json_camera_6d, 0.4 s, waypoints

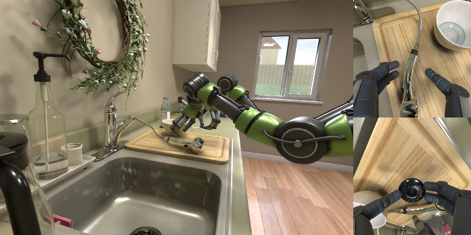R 138 51 877, -23 97 10, 49 20 -85, 39, tips 0 -28 128, 12 29 131, -12 29 131. L 17 56 790, -44 77 47, 64 -9 76, 53, tips 0 36 146, 12 -35 147, -12 -34 147. Camera 468, 4 -98 -18
{"right": {"position": [0.138, 0.051, 0.877], "rotation": [0.841, 0.147, 0.520, 0.489, 0.203, -0.848], "gripper": 0.039, "thumb": [0.000, -0.028, 0.128], "index": [0.012, 0.029, 0.131], "middle": [-0.012, 0.029, 0.131]}, "left": {"position": [0.017, 0.056, 0.790], "rotation": [-0.627, -0.635, 0.451, 0.642, -0.094, 0.761], "gripper": 0.053, "thumb": [0.000, 0.036, 0.146], "index": [0.012, -0.035, 0.147], "middle": [-0.012, -0.034, 0.147]}}

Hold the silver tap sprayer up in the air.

{"right": {"position": [0.139, 0.051, 0.877], "rotation": [0.841, 0.147, 0.520, 0.489, 0.203, -0.848], "gripper": 0.025, "thumb": [0.000, -0.024, 0.127], "index": [0.012, 0.025, 0.131], "middle": [-0.012, 0.028, 0.129]}, "left": {"position": [-0.002, 0.086, 0.807], "rotation": [-0.628, -0.636, 0.449, 0.643, -0.099, 0.759], "gripper": 0.054, "thumb": [0.000, 0.035, 0.145], "index": [0.012, -0.035, 0.147], "middle": [-0.012, -0.034, 0.147]}}
